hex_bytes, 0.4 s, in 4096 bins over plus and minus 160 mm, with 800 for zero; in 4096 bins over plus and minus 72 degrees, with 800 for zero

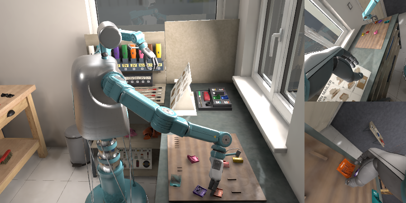R 228 845 834, -13 99 3, -36 -2 -93, 37, tips 15 11 125, 15 83 125, 6 44 74. L -39 525 1593, 0 100 0, -82 0 58, 30, tips 15 -24 125, 21 -69 125, 4 -69 125. Base. Camera 878, -2 44 90, 100 5 0

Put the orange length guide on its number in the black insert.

7FC7FD81B800800800B097FE84A8008007C4800800800800800800800800800800B04800800800800800800800800800800800800
